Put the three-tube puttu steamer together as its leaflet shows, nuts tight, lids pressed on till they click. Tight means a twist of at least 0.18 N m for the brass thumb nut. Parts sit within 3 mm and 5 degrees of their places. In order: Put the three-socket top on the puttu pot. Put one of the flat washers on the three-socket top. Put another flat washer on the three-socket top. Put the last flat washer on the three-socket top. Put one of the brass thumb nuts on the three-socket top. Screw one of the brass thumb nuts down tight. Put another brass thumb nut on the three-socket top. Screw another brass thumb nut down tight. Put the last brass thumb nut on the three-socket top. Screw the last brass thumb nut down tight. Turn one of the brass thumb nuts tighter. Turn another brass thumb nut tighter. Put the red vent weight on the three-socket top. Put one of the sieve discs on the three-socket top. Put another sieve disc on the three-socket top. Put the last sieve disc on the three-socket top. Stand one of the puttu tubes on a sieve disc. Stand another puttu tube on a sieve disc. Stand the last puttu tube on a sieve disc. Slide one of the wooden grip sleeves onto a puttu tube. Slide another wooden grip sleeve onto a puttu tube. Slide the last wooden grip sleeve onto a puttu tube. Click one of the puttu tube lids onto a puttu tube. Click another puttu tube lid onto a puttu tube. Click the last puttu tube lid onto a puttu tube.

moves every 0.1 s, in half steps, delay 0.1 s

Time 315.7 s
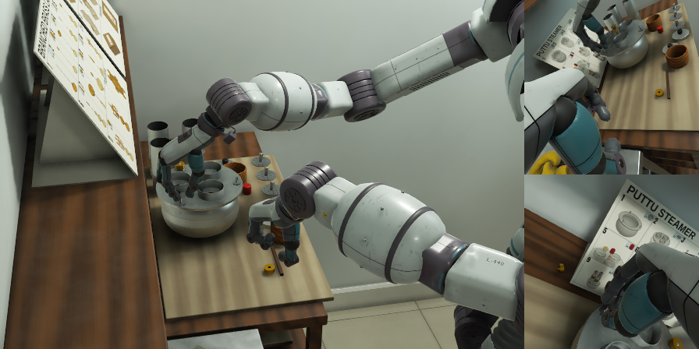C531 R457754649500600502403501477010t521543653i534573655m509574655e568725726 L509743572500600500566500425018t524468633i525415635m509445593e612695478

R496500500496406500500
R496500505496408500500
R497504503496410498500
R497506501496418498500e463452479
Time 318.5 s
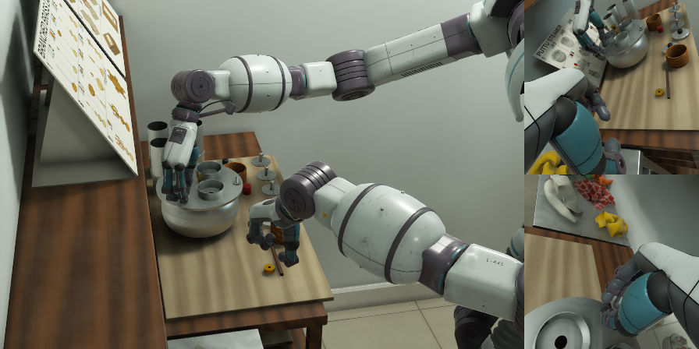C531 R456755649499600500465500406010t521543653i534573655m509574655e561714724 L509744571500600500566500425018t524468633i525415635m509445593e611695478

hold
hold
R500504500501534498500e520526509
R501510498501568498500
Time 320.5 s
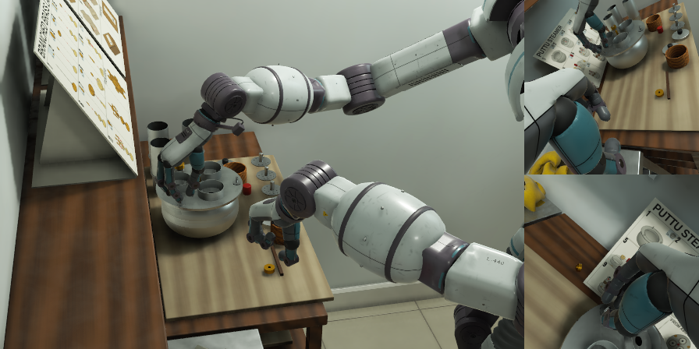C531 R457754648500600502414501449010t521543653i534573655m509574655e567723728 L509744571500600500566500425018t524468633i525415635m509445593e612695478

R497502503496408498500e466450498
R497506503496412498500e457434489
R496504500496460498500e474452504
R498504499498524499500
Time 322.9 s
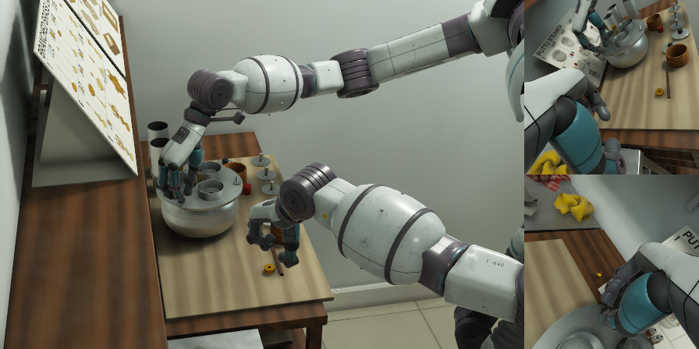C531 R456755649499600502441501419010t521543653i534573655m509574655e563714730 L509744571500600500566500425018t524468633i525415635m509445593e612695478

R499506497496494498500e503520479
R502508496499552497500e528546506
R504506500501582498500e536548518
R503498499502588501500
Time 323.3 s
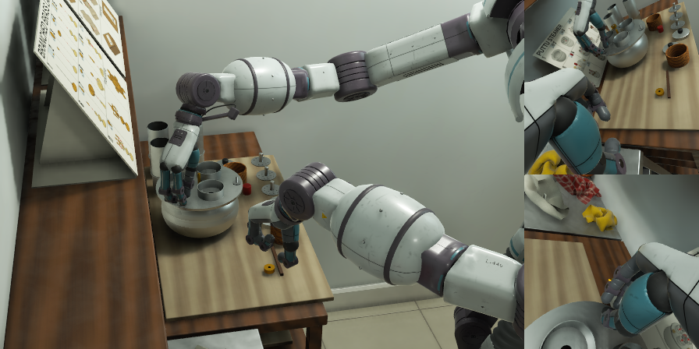C531 R456757648501600500437501422010t521543653i534573655m509574655e565719729 L509744571500600500566500425018t524468633i525415635m509445593e611695478

R502498496501590503500
R501502494501592503500
R501502494504600502500
R499498493504606502500
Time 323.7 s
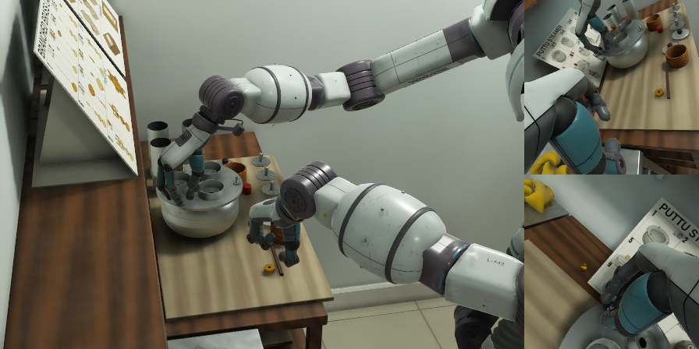C531 R457757648501600499404501474010t521543653i534573655m509574655e569726725 L509744571500600500566500425018t524468633i525415635m509445593e612695478

R499494493504616502500
R498490495504610502500
R500488496504540502500
R500488500504458500500
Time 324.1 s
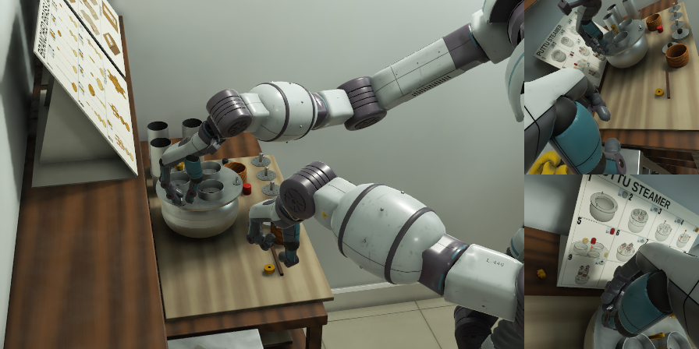C531 R457756647500600498411501545010t521543653i534573655m509574655e566729709 L509744571500600500566500425018t524468633i525415635m509445593e611695478

R500492509504408500500
R500492509499394502500
R501496507497394501500
R498498504497398501500
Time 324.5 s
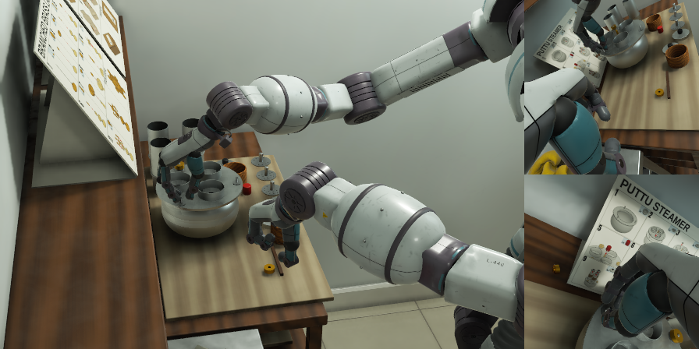C531 R457755648501600501401501486010t521543653i534573655m509574655e569726724 L509743572500600500566500425018t524468633i525415635m509445593e612695478

R497498501497404501500
R496498500496408500500
R497502503496410498500
R497504503496410498500
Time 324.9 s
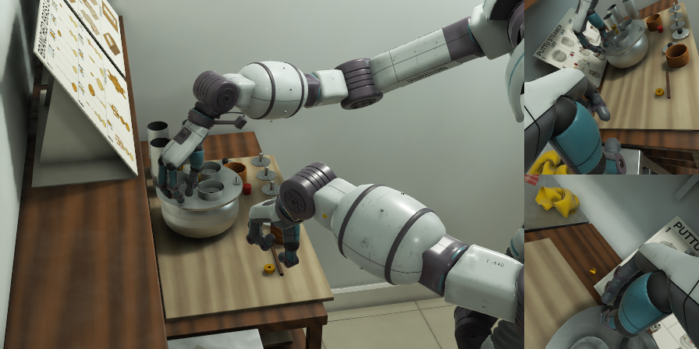C531 R457755648499600502430501428010t521543653i534573655m509574655e565719728 L509744571500600500566500425018t524468633i525415635m509445593e612695478

R497504501496426498500
R496502500496458498500
R499500497
hold
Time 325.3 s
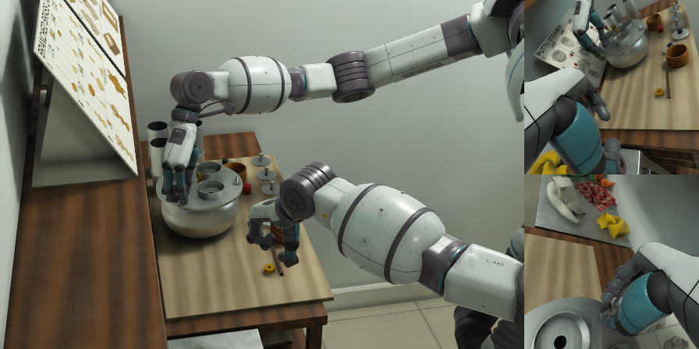C531 R456756648500600500466500406010t521543653i534573655m509574655e561715723 L509744571500600500566500425018t524468633i525415635m509445593e611695478

hold
hold
hold
R500504500500534500500e520528514
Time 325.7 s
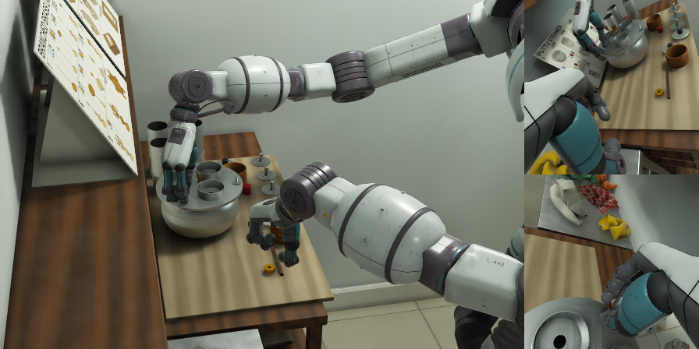C531 R456756648500600500465500406010t521543653i534573655m509574655e561715723 L509744571500600500566500425018t524468633i525415635m509445593e612695478

R503508499502570501500
R504510500502590501500
R503502497500592500500
R502500496499592502500
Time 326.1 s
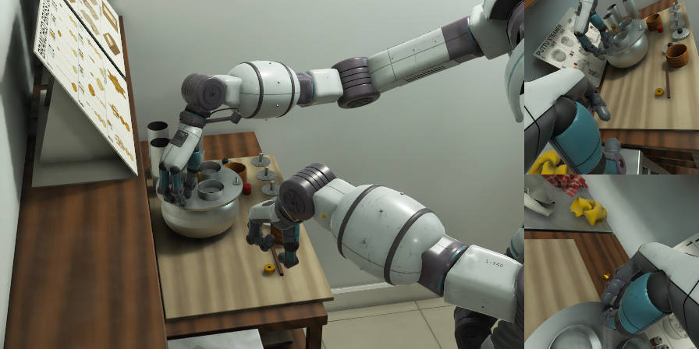C531 R456757648501600501427501431010t521543653i534573655m509574655e567723728 L509744571500600500566500425018t524468633i525415635m509445593e612695478

R502504495502596501500
R501502494504600502500
R501500494504606502500
R498494495504616502500
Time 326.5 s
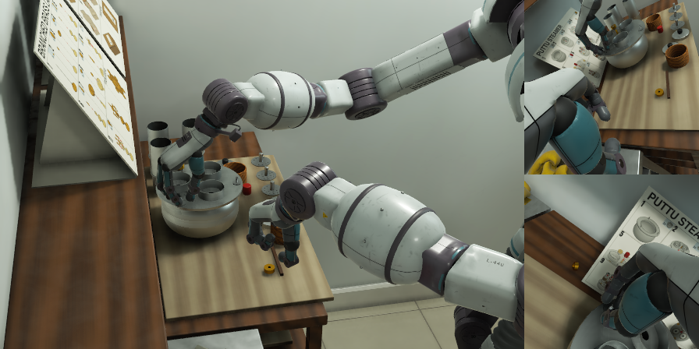C531 R457757648501600499400501491010t521543653i534573655m509574655e569730719 L509744571500600500566500425018t524468633i525415635m509445593e611695478

R498490495504608502500
R500488496504530502500
R502490501504440502500
R502494510504392502500e512484598
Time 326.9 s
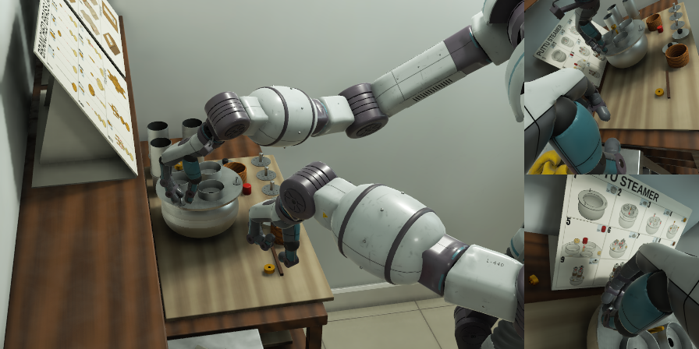C531 R456755647501600499406501534010t521543653i534573655m509574655e568731712 L509744571500600500566500425018t524468633i525415635m509445593e611695478

R502494510499388502500e506474593
R499496506497394501500
R499500502496402498500
R496498500496406498500
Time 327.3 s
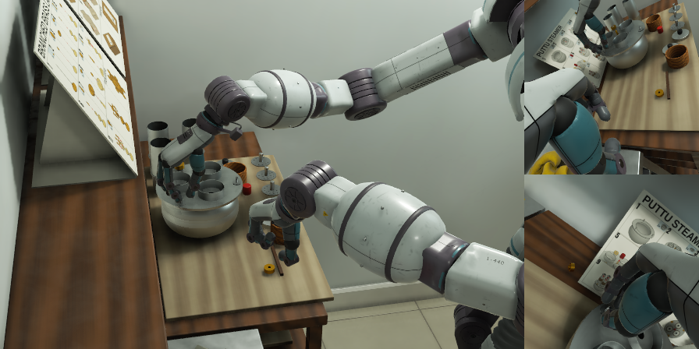C531 R457755648500600502408501461010t521543653i534573655m509574655e568725727 L509744572500600500566500425018t524468633i525415635m509445593e612695478

R495500502496408498500
R496504505496410500500e468454492
R498506504496418500500e461438493
R499506502496472498500e480458515
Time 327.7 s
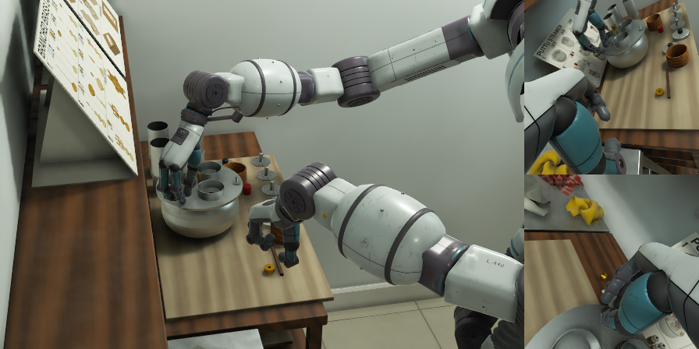C531 R456756648499600501449501414010t521543653i534573655m509574655e562715727 L509744571500600500566500425018t524468633i525415635m509445593e612695478

R499506502499536497500
R504512500499576497500
R503502497499584502500
R503500497499586502500
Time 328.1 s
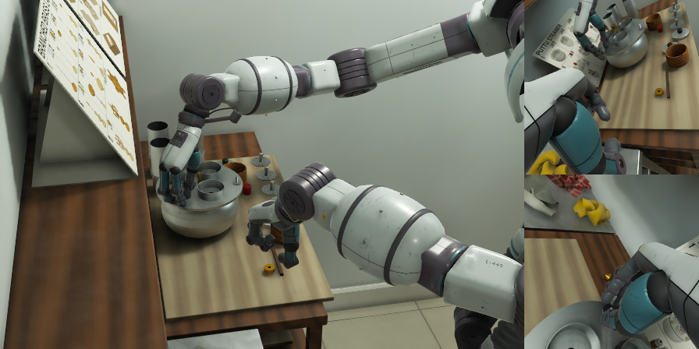C531 R456757648501600501430501428010t521543653i534573655m509574655e565717732 L509744571500600500566500425018t524468633i525415635m509445593e611695478

R502502495500586500500
R501500494502592501500
R499498493504598502500
R500498496504608502500
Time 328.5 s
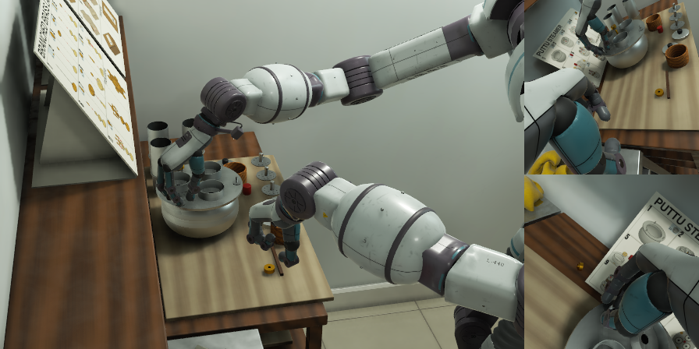C531 R457757648501600499402501482010t521543653i534573655m509574655e567723727 L509744571500600500566500425018t524468633i525415635m509445593e611695478

R498494495504618502500e479512398
R500490496504586502500
R500488496504508502500
R501492503504440500500
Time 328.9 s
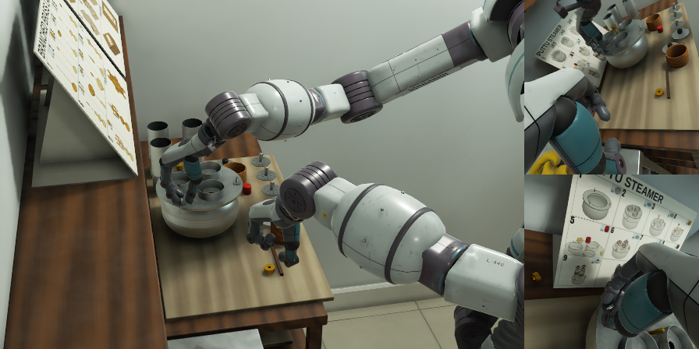C531 R457756647500600498410501544010t521543653i534573655m509574655e564724714 L509744571500600500566500425018t524468633i525415635m509445593e611695478

R501494507502406501500
R500494509500396500500
R499498506497394501500
R497498501496400500500
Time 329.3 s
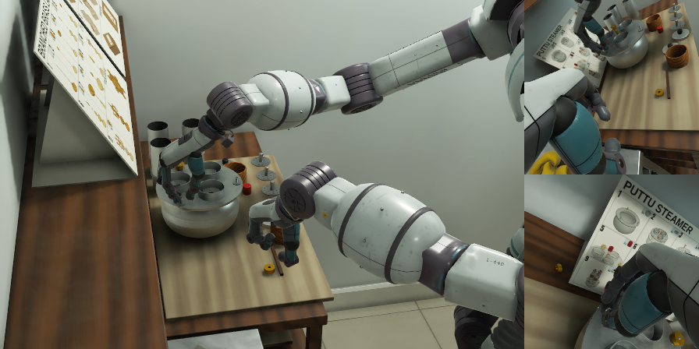C531 R457755648501600502402501483010t521543653i534573655m509574655e567721729 L509744572500600500566500425018t524468633i525415635m509445593e612695478

R497498501496408500500
R497498503496412498500
R496502505496412498500
R497504503496412498500
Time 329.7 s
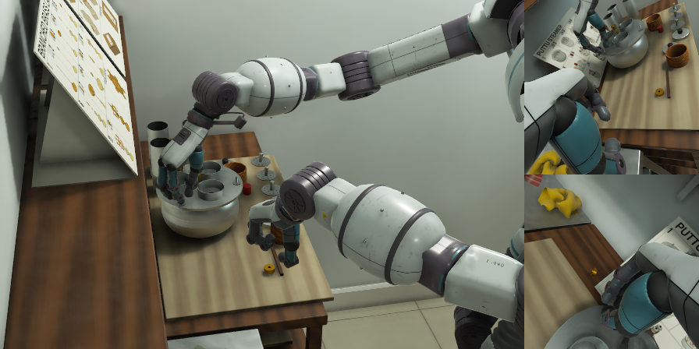C531 R457755648500600502431501427010t521543653i534573655m509574655e564715731 L509744571500600500566500425018t524468633i525415635m509445593e612695478

R498506499496444500500e484496464
R499506497498508499500e512530483
R503510497499562497500e532548508
R503504499500586500500e535544520
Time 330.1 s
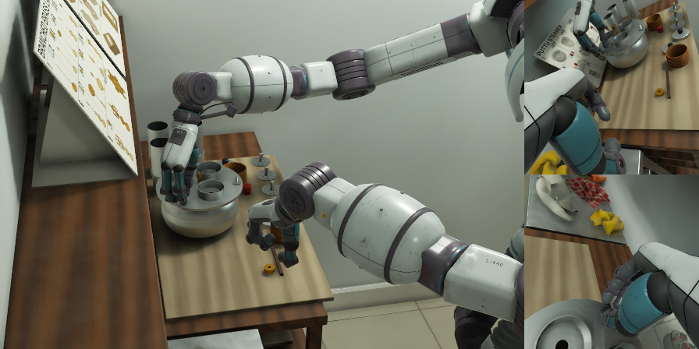C531 R456757648501600501447501415010t521543653i534573655m509574655e565718728 L509744571500600500566500425018t524468633i525415635m509445593e611695478

R503498499501588503500
R502500496501588503500
R501500494502594501500
R499500493502600501500
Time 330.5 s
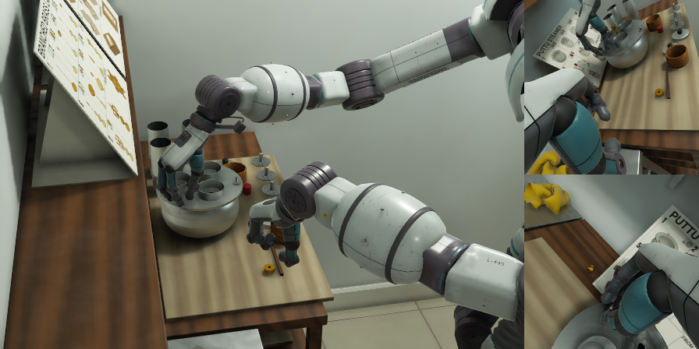C531 R457757648501600500408501461010t521543653i534573655m509574655e569725727 L509744571500600500566500425018t524468633i525415635m509445593e611695478

R499498493504608502500
R499494493504618502500
R501490494504598502500
R500488496504520502500
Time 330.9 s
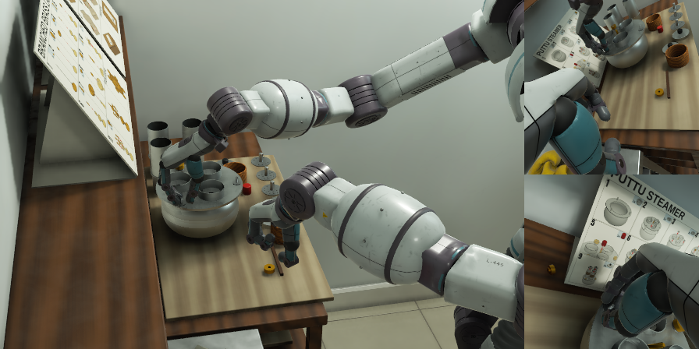C531 R457757647501600498406501535010t521543653i534573655m509574655e567730710 L509744571500600500566500425018t524468633i525415635m509445593e611695478

R499490502504442500500
R500492509504400502500
R500492509499392502500
R499496506497394501500
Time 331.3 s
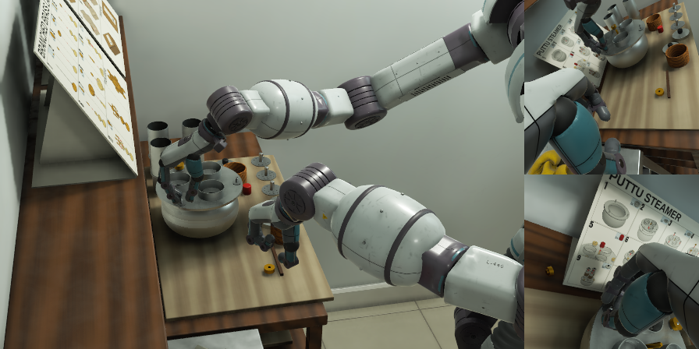C531 R457755648500600501400500499010t521543653i534573655m509574655e569728722 L509744571500600500566500425018t524468633i525415635m509445593e612695478

R497496503496400498500
R497500501496406498500
R497500503496408500500
R497504503496410500500
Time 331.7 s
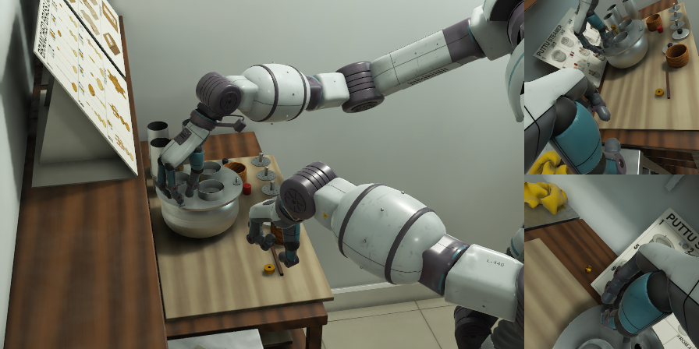C531 R457755648500600502423501436010t521543653i534573655m509574655e566721728 L509744571500600500566500425018t524468633i525415635m509445593e612695478

R497504503496412500500
R497502501496436498500
R498500499498468499500
hold
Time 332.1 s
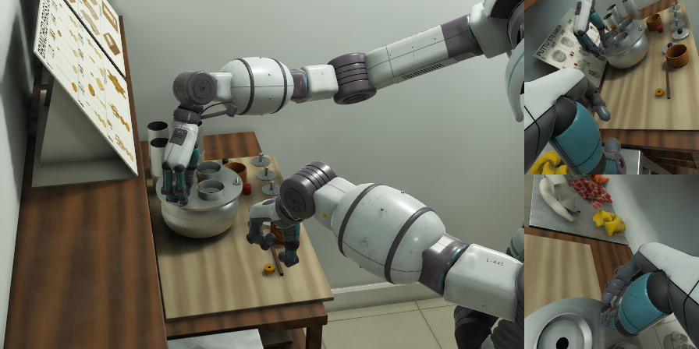C531 R456756649499600500464500407010t521543653i534573655m509574655e561715724 L509744571500600500566500425018t524468633i525415635m509445593e611695478

R500498500
hold
hold
R501506498501536498500e520528509
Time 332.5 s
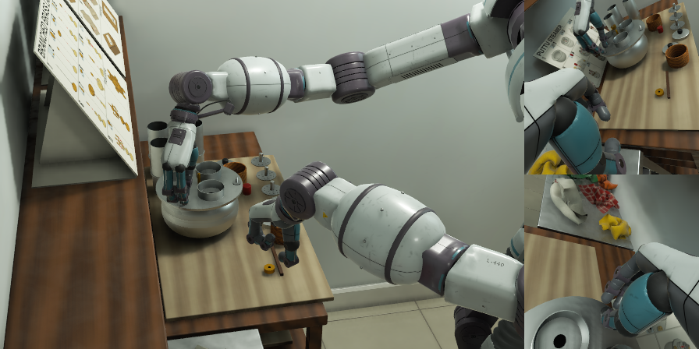C531 R456756649499600500466500406010t521543653i534573655m509574655e561715723 L509744571500600500566500425018t524468633i525415635m509445593e611695478

R501508498501570498500
R505510498500590500500
R503502499501592503500
R504502495501592503500
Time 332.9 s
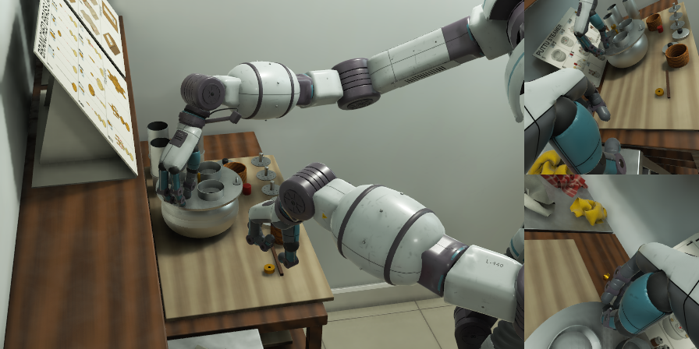C531 R456757648501600500427501431010t521543653i534573655m509574655e568724727 L509744571500600500566500425018t524468633i525415635m509445593e612695478

R502502495502594501500
R501502494502600501500
R499500493504608502500
R499496493504616502500
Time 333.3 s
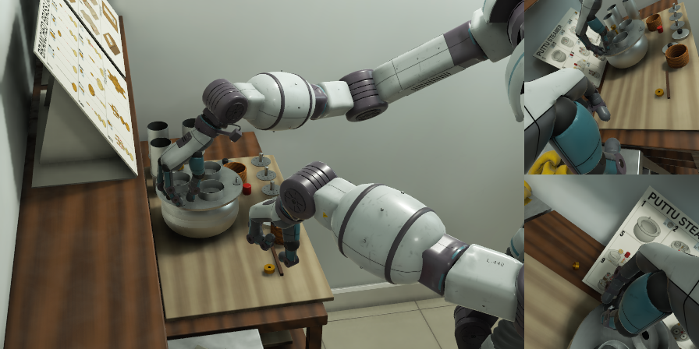C531 R457757648501600499400501492010t521543653i534573655m509574655e570730718 L509744571500600500566500425018t524468633i525415635m509445593e611695478

R499490493504608502500
R500488496505530502500
R500488500505440502500
R502494510504392502500e512484600
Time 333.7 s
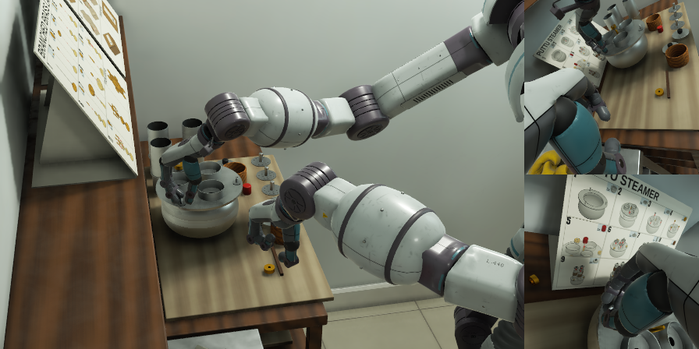C531 R456756646500600500406501534010t521543653i534573655m509574655e569731711 L509744571500600500566500425018t524468633i525415635m509445593e611695478

R501494512500388500500e505474595
R498496508496394500500
R499500502496400498500
R497498501496406500500
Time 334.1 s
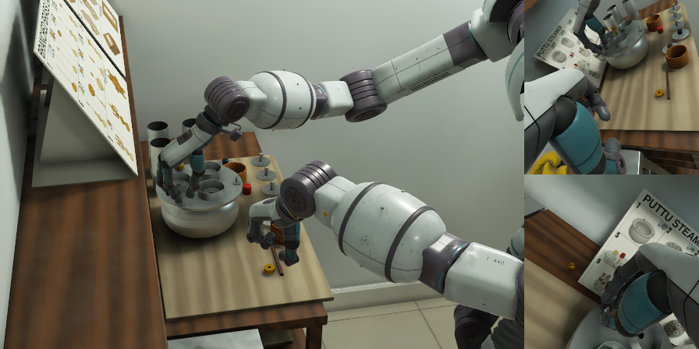C531 R457755648500600502408501461010t521543653i534573655m509574655e569726726 L509744572500600500566500425018t524468633i525415635m509445593e611695478

R497500501496408500500
R498506504496408498500e467452491
R497506503496418498500e457434493
R497506501496476498500e480456515
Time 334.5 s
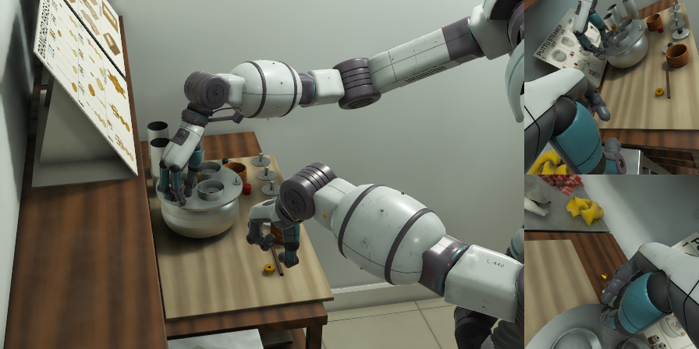C531 R457756648499600502450501414010t521543653i534573655m509574655e562716726 L509744571500600500566500425018t524468633i525415635m509445593e611695478

R499508502498540499500
R505510498498578499500
R505502498500586500500
R503500497500586500500
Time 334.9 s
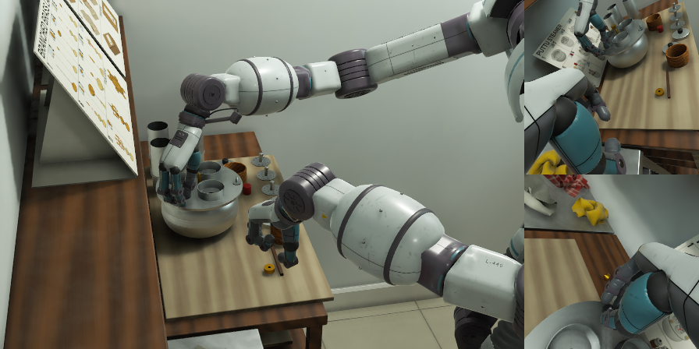C531 R456757648500600501429501429010t521543653i534573655m509574655e566718732 L509744571500600500566500425018t524468633i525415635m509445593e612695478

R500502496502586501500
R501502494501592503500
R501502494502598501500
R500498496504608502500
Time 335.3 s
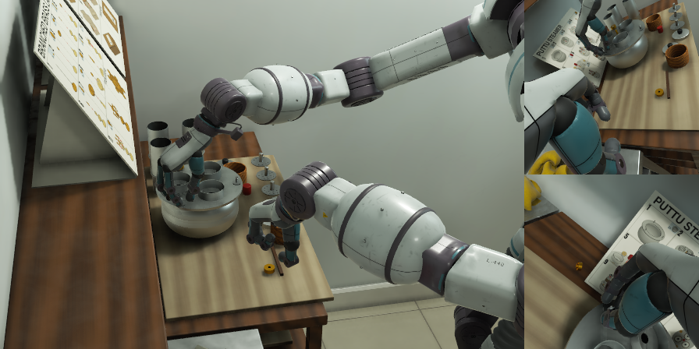C531 R457758648501600499401501484010t521543653i534573655m509574655e568724726 L509744571500600500566500425018t524468633i525415635m509445593e611695478

R498492495504618500500e477510393
R499488493504574502500e481500430
R500486496504482502500e497490516
R502492505504412502500e515496573
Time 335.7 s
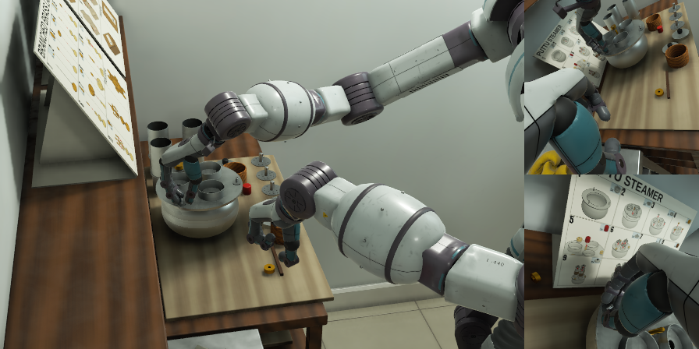C531 R456756647501600498409501541010t521543653i534573655m509574655e565725715 L509744571500600500566500425018t524468633i525415635m509445593e611695478

R501494512502394501500e519494579
R501496507497400501500e514486566
R499498502497406501500
R498500499496408500500
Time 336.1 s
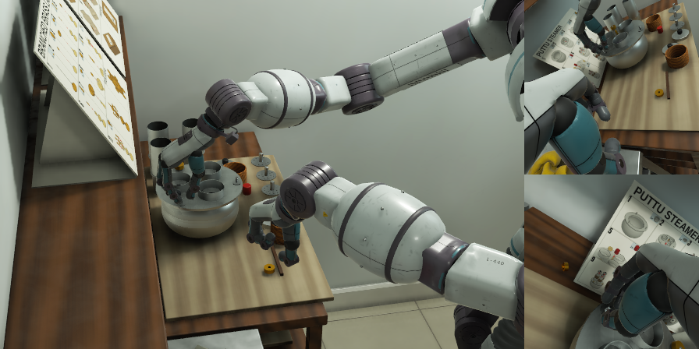C531 R457755648500600501404501473010t521543653i534573655m509574655e567722729 L509743572500600500566500425018t524468633i525415635m509445593e612694478

R497502501496410498500
R496500505496412498500
R496502505496414500500
R497506501496422500500e469462472
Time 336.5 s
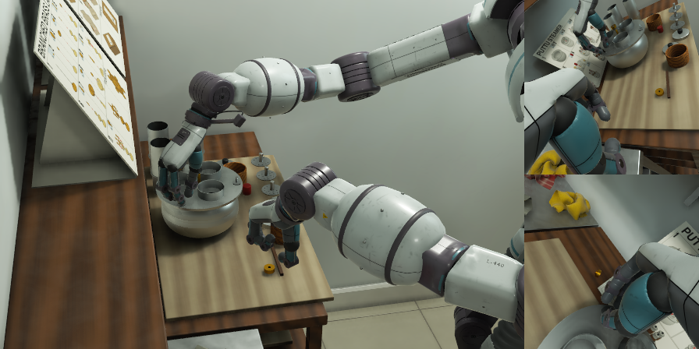C531 R456755648500600502437501422010t521543653i534573655m509574655e563715729 L509744571500600500566500425018t524468633i525415635m509445593e612695478

R498508499496474498500
R499506497499536497500
R504510500501574498500
R505504498500584500500
